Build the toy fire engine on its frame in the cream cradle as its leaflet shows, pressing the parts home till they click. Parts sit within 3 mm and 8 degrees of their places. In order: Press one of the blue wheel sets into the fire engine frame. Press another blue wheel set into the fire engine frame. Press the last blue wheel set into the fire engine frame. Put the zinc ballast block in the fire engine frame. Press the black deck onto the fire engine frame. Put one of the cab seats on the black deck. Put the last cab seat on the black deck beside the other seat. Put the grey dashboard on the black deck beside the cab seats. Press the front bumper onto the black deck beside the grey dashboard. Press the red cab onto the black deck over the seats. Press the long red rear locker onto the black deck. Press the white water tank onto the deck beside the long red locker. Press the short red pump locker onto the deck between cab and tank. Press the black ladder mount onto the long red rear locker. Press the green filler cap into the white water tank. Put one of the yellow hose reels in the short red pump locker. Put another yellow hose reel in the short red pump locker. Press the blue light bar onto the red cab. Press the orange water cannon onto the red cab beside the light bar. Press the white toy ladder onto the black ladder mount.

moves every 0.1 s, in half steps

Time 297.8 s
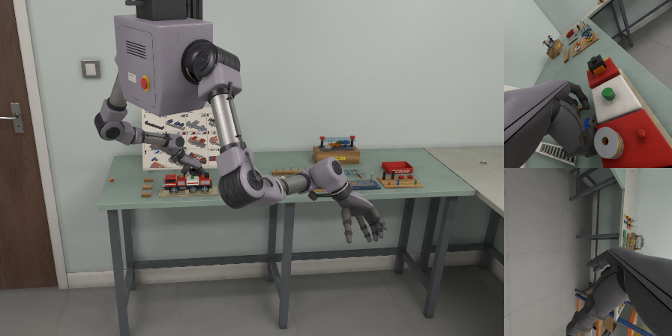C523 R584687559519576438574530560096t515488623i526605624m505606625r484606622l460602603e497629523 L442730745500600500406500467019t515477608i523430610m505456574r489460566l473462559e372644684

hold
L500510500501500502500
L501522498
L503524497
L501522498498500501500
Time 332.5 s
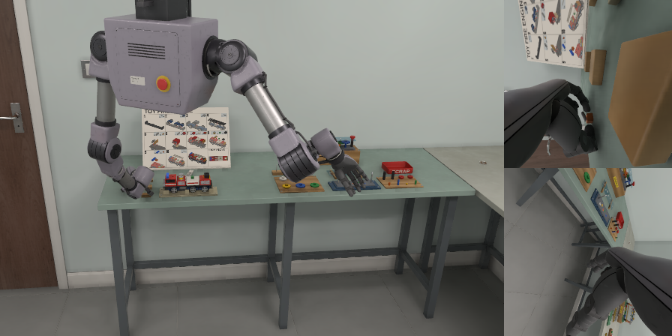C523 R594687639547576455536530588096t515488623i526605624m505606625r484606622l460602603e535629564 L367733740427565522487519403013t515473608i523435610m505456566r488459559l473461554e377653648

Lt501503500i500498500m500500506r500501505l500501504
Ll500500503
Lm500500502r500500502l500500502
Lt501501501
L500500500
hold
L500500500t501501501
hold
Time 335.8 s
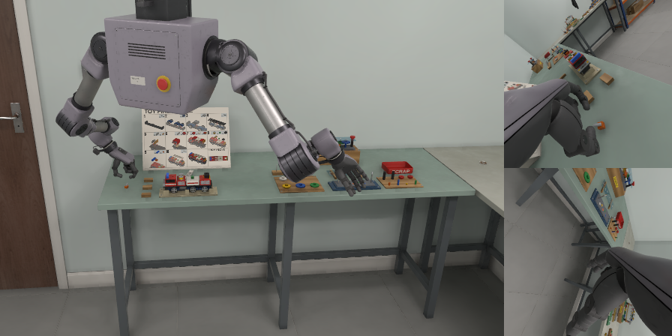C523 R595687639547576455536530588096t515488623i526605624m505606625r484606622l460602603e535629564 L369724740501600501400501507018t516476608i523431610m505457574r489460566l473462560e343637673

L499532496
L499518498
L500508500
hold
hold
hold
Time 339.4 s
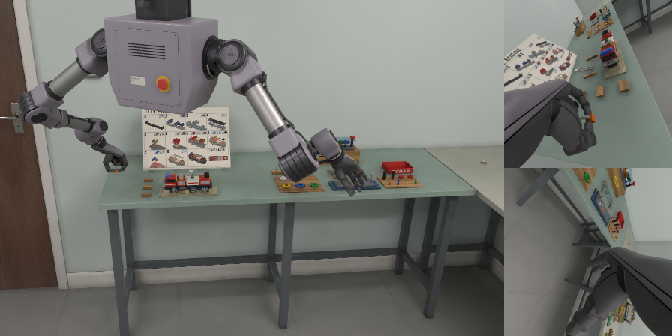C523 R594687638547576455536530588096t515488623i526605624m505606625r484606622l460602603e535629564 L362712729500600500418500443002t515467608i522444610m505456566r488459557l473462553e320620654

Lm500500497r500499498l500499498
L498500501
hold
Lm500499499r500499499l500499499
B503495500
B510486500
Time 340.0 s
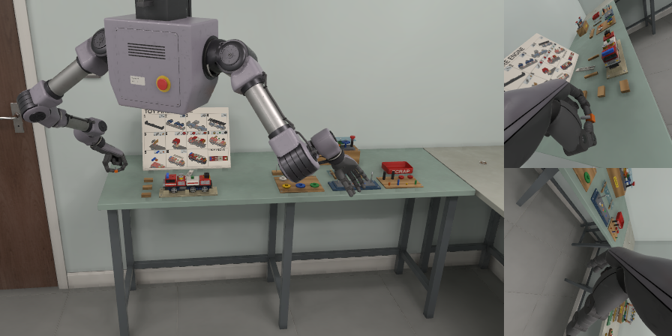C523 R594687639547576455536530588096t515488623i526605624m505606625r484606622l460602603e536629564 L362711729500600500419500442002t515467608i522444610m505456563r488457555l472460551e320618653

B517476500
B523467500
B529459500
B533453501
B537449501
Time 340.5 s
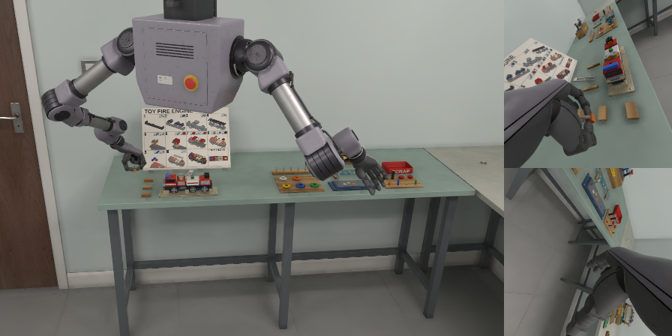C523 R617687643547576455536530588096t515488623i526605624m505606625r484606622l460602603e558629569 L384711734501600500419500442002t515467608i522444610m505455563r488457555l472460551e342618658

B538447501
B538446500
B537447500
B536450501
B532455501
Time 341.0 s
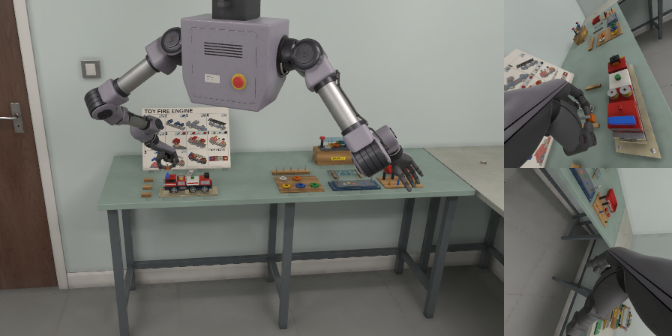C523 R651687651547576455536530588096t515488623i526605624m505606625r484606622l460602603e592629577 L419712741501600500419500442002t515467608i522444610m505455563r488457555l472460551e375618665

B527462500
B522469500
B515478500
B508489500
hold
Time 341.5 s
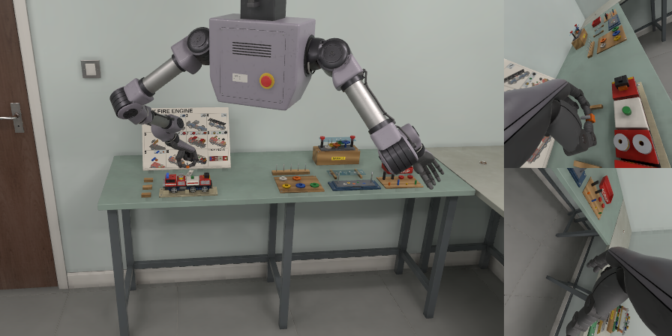C523 R669686655547576455536530588096t515488623i526605624m505606625r484606622l460602603e609629581 L436711745501600500419501442002t515467608i522444610m505455563r488457555l472460551e393618669

hold
hold
Li500508495l500499499
hold
hold
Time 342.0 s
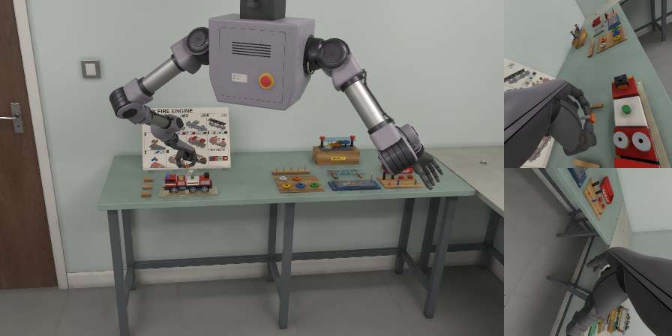C523 R668687655547576455536530588096t515488623i526605624m505606625r484606622l460602603e609629581 L435711745501600500419500442002t515467608i522444609m505455563r488457555l472460551e393618669

L497492497500492500500
L493484491500482500500
L487484483500466500500
L483492476500452500500
L481498470500440500500
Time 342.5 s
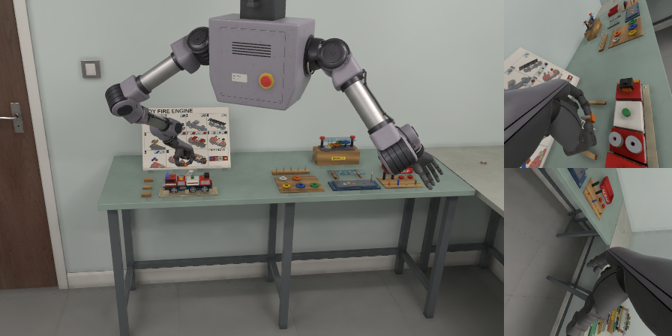C523 R668687655547576455536530588096t515488623i526605624m505606625r484606622l460602603e609629581 L433709743500600499431500428002t515467608i522444609m505455563r488457555l472459550e390615662

L479500469502434501500
L478498467502432501500
L476500465502430499500
L476502465502428499500
L476502467501428502500
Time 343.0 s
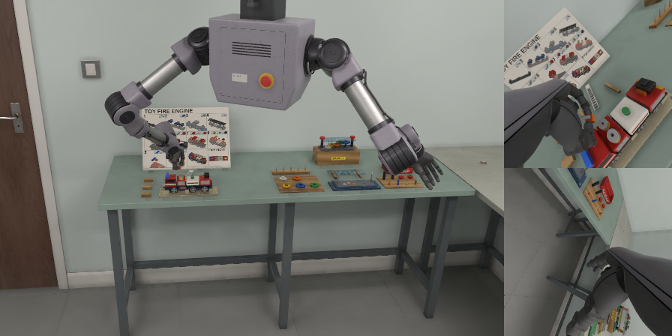C523 R668687655547576455536530588096t515488623i526605624m505606625r484606622l460602603e609629581 L427708734501600500484500401002t515467608i522444609m505455563r488457555l472459550e396618645

L477504469501434502500
L478508475500442500500
L486512481500460500500
L495516491500480500500
L497514497500490500500
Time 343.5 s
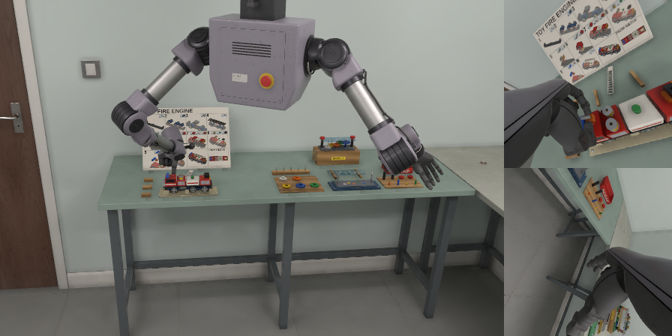C523 R668687655547576455536530588096t515488623i526605624m505606625r484606622l460602603e609629581 L422711727500600500534500406002t515467608i522444609m505455563r488457555l472459550e403623638

L498510499
L498506499500498500500
L499504498500498500500
hold
L500502500
